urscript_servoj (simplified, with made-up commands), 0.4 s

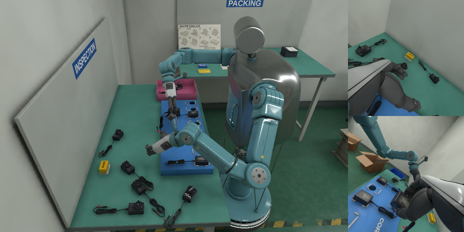R joints 95 23 -81 96 107 -51 -17, 452 66 201, -12 22 -97, 8 97 22, 33, tips 15 23 124, 21 71 125, 4 71 125. L joints 28 48 -9 118 58 -69 101, 544 239 158, 29 -86 -43, -70 -50 51, 73, tips 15 -3 125, 21 -90 126, 4 -91 126. Torso joints 253. Base. Camera 489 1033 838, -3 -82 -57, -100 4 0
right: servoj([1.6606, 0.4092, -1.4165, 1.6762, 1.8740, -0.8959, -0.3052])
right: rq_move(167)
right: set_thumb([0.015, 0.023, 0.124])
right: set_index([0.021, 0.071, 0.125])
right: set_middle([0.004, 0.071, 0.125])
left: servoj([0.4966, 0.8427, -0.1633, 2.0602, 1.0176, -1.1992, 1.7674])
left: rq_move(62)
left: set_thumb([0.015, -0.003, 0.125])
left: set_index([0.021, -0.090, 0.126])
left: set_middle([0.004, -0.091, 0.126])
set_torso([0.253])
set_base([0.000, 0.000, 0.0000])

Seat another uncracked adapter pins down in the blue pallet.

right: servoj([1.7539, 0.4134, -1.5328, 1.8479, 1.6853, -0.9633, -0.1580])
right: rq_move(207)
right: set_thumb([0.017, 0.050, 0.116])
right: set_index([0.020, 0.052, 0.120])
right: set_middle([0.004, 0.061, 0.122])
left: servoj([0.9635, 0.7455, -0.5325, 1.8093, 0.7961, -1.5577, 1.6426])
set_base([0.000, 0.000, 0.0001])
